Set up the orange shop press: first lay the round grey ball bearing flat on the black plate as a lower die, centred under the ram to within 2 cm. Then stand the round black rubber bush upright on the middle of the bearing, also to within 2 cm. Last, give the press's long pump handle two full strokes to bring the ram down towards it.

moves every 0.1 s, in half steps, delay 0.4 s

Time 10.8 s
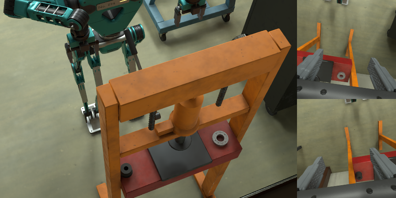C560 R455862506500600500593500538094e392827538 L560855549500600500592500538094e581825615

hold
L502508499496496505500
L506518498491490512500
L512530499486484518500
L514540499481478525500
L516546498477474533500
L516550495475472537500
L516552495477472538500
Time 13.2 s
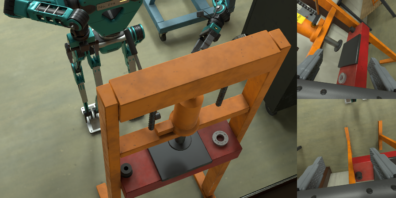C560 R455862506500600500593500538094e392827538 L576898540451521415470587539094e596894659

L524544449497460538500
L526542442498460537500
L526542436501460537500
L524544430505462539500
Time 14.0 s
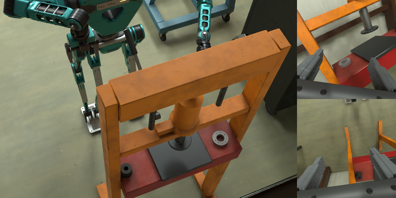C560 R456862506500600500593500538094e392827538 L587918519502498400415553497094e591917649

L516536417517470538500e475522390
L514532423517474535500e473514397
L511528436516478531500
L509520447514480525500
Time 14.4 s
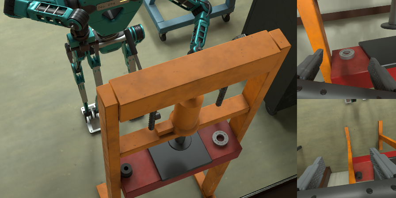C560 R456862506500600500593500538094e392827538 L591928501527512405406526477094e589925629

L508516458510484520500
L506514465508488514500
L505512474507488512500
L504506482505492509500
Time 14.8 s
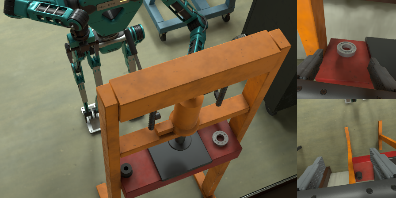C560 R456862506500600500593500538094e392827538 L593935486539532414408507461094e584929607

L501502492
hold
hold
L502500499
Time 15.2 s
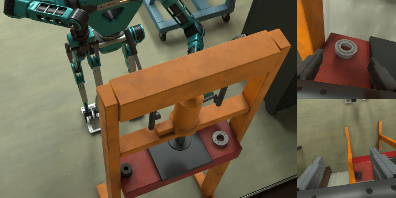C560 R456862506500600500593500538094e392827538 L594938479543542420412500453094e579928596

L507508487
L516516472
L522522460
L526524455
L524522456
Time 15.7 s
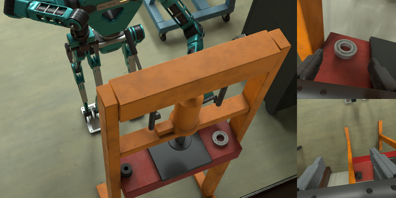C560 R455862506500600500593500538094e392827538 L594938478543542420412500452094e578928594

L522520463
L517516469
L513514475
L510510480
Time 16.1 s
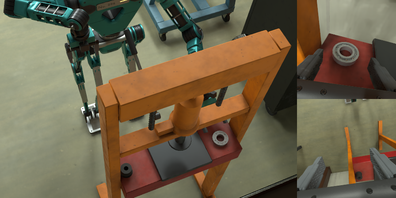C560 R456862506500600500593500538094e392827538 L599943470543542420412500452094e575926587

L509508485
L509506488
L505506491
hold
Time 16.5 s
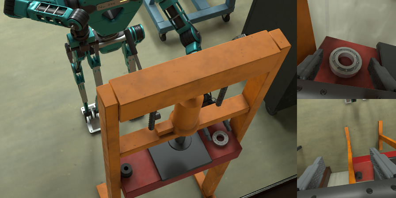C560 R456862506500600500593500538094e392827538 L603946462543542420412500453094e572922580

L502500499
hold
L500500500502500499460
L500500500502500499460
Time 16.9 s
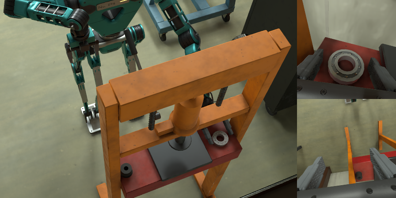C560 R456862506500600500593500538094e392827538 L604948460543542420412500453094e570920576

L500500500500500500460
L500502500500500500460
L500502500500500500460
L500502500500500500490
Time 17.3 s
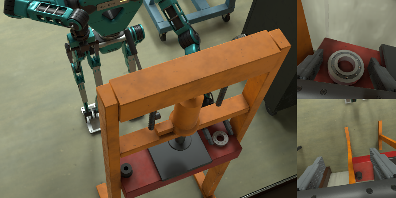C560 R456862506500600500593500538094e392827538 L605948459543542420412500453093e570920576

L500494500500500500490
L498480501500500500490
L498464504
L495456506
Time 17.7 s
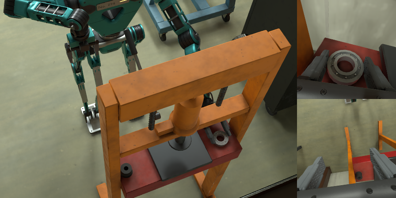C560 R455862506500600500593500538094e392827538 L604948459543542420412500453071e570920576

L495466506
hold
L500494500
hold
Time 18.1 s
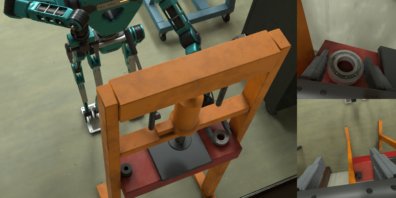C560 R456862506500600500593500538094e392827538 L604944460543543420412500453071e571919577

hold
hold
L475498494500504500500
L450496488500508500500
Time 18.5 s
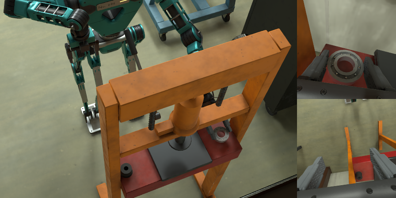C560 R456862506500600500593500538094e392827538 L604940461543543420412500453071e573919578

L430496481500512500500e479512493
L420494479500514500500
L412490478498514501500
L407486478499514498500
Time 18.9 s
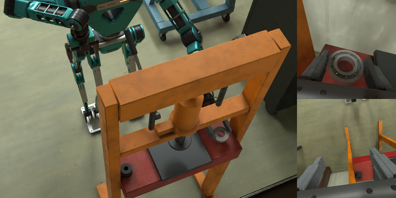C560 R456862506500600500593500538094e392827538 L602940460542543420411500454071e573919578

L408488476500514500500
L415492475500512500500
L428502475500508500500
L442512477500506500500
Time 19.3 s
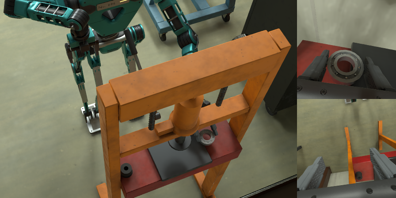C560 R456862506500600500593500538094e392827538 L585939456534543416407500462071e568921575

L456516479
L466514483498502501500
L472512486498502501500
L479512489500502500500
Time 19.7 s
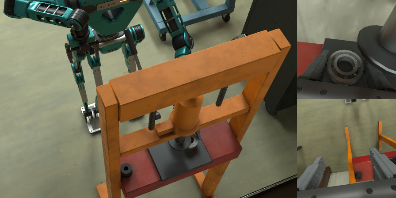C560 R456862506500600500593500538094e392827538 L566938450527543414404500470071e562921571

L483508491
L488506494499502498500
L492504496
L497502500500500500515
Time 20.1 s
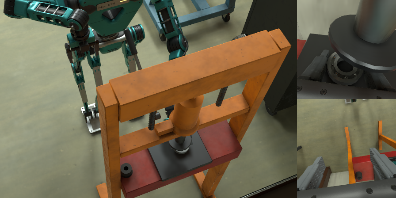C560 R456862506500600500593500538094e392827538 L558941446525542413404500472071e556920567

hold
hold
hold
hold
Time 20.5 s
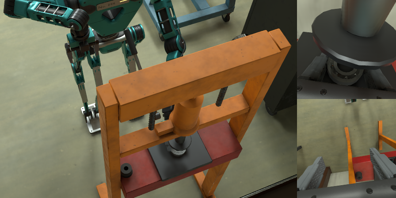C560 R456862506500600500593500538094e392827538 L555943445524542412403500474071e553920566

hold
R479508496495490504470 L496494518
R455518492489480509500 L491486537
R436528486483472511500 L486480557e528538542
R424534483480466513500 L488476570e531540549
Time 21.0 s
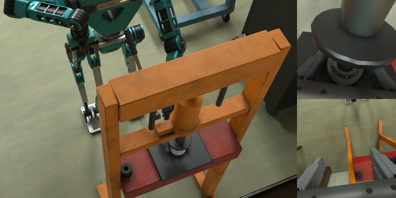C560 R456862506500600500593500538094e392827538 L555943445524542413404500474086e553920566

R417540478477462516500 L511480580503498500500
R418544475474458515500 L535488584503496500500
R424546473473456514500 L549494586504494502500
R430548468471456512500 L556496585504494502500
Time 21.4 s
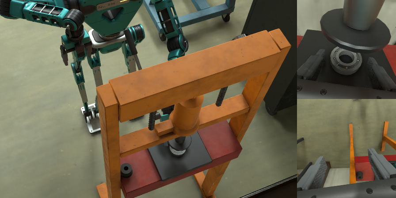C560 R447865505495600492586508550083e386831540 L553940452524542413404500474086e557925572

R445550465472456509500 L561496585504494502500
R456552463472454509500 L562498583504494502500
R468554462471454508500 L562498583504494502500e545498577
R481556462468456505500 L559498583506494501500
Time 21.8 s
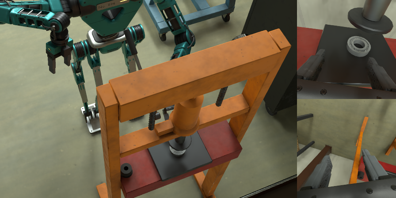C560 R429875499491595471565528570064e370844544 L559937471526544414404500471086e568931585

R492556461468456502500 L553498575504494499500
R502558460468456502500 L549498566503494500500
R512560460467458503500e493600546 L540498555504496502500
R522558460465460504500e497582548 L534498547
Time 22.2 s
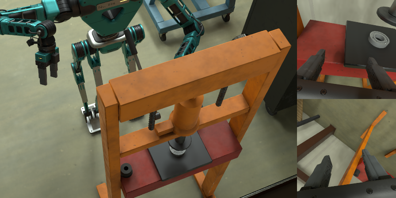C560 R419886491500586449536548580064e358868548 L572937489529547416406499467086e580931602

R531558461462460507500e503568543 L531500539501498502500
R539560459462462509500e503548533 L525500532501496502500
R548560460463464514500e499518516 L514500517
R554558465462468517500e500500497
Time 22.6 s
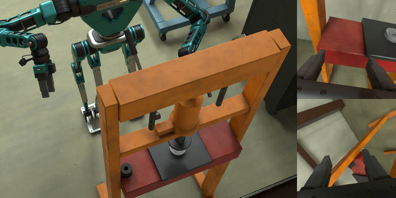C560 R419899482519571432510567573064e354893556 L583936504532549419407500464086e587927617

R555550473466474519500e503480475
R553540477470480521500e505474461 L500500500
R550536479473484524500e516506459
R547532479476486524500e532554470
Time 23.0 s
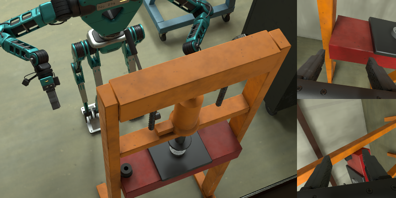C560 R428912474535552422485585550064e355903563 L588936511533550420408500462086e591924624

R550528479477488526500e542574472
R556528477476490531500
R566528474474492538500
R576526471472492542500
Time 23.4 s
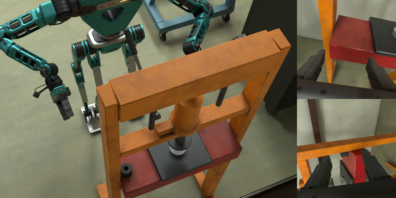C560 R439922468541539418464590525064e356902556 L588936511533550420408500462086e591924624

R581524470474494545500
R584520468477496548500
R587518465478498550500
R589516464480498549500
